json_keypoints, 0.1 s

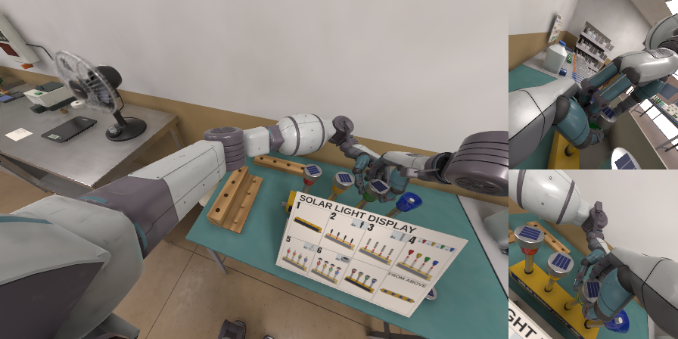R 580 -226 264, -1 -2 -100, 98 21 -2, 58, tips 21 19 153, 34 97 155, 9 97 155. L 590 -223 224, -89 -11 -43, -12 99 -1, 21, tips 23 -28 153, 23 -85 155, 9 -56 78. Base. Camera 159 28 691, 62 23 -75, 35 -94 0
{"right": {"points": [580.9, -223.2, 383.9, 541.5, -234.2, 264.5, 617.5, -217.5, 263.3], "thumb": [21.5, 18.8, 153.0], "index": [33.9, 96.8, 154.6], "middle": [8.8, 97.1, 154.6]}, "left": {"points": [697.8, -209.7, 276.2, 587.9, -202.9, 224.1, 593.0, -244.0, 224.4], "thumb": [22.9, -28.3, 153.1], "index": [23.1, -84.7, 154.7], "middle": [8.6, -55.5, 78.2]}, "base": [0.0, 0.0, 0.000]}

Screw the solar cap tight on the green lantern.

{"right": {"points": [582.1, -225.2, 384.9, 548.7, -238.5, 265.3, 613.6, -213.4, 264.6], "thumb": [21.5, 24.8, 153.0], "index": [33.8, 92.3, 154.6], "middle": [8.8, 92.6, 154.6]}, "left": {"points": [697.5, -210.0, 275.8, 588.6, -210.5, 223.8, 591.8, -236.6, 224.0], "thumb": [26.7, -59.6, 144.0], "index": [27.7, -55.3, 145.3], "middle": [8.6, -55.6, 78.1]}, "base": [0.1, -0.1, 0.000]}
